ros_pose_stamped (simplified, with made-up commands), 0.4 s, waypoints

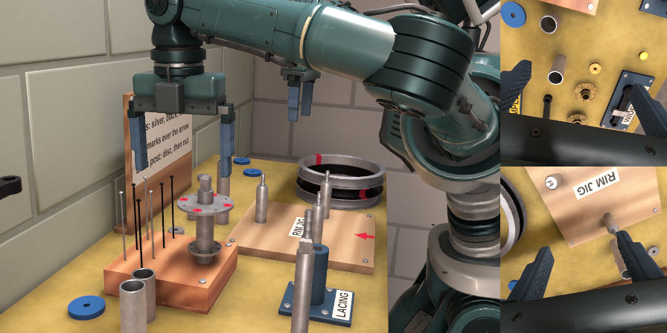R 339 -37 266, 0 0 -100, 17 98 0, 71. L 422 420 266, -3 -2 -100, -100 -2 3, 110. Base. Camera 176 1013 456, 24 -93 -29, -96 -26 4
right_pose: {position: {x: 0.3393, y: -0.0365, z: 0.2665}, orientation: {x: 0.087, y: 0.996, z: 0.001, w: 0.002}}
right_gripper: {position: 0.0713}
left_pose: {position: {x: 0.4215, y: 0.4203, z: 0.2660}, orientation: {x: 0.715, y: -0.699, z: -0.004, w: 0.020}}
left_gripper: {position: 0.1100}
base: {forward: 0.0000, left: 0.0000, turn_left: 0.000}

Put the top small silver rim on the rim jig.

right_pose: {position: {x: 0.3210, y: -0.1553, z: 0.1675}, orientation: {x: 0.227, y: 0.974, z: -0.002, w: 0.003}}
right_gripper: {position: 0.0483}
left_pose: {position: {x: 0.4213, y: 0.4203, z: 0.2661}, orientation: {x: 0.715, y: -0.699, z: -0.004, w: 0.020}}
base: {forward: -0.0001, left: 0.0001, turn_left: 0.000}
